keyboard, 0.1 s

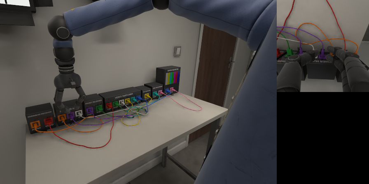R -324 306 660, -6 99 9, -82 0 -58, 21, tips 0 -23 177, 15 21 178, -15 21 178. Base. Camera 423, 0 33 95, 100 0 0

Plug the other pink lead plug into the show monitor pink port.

> a3 f4 w3
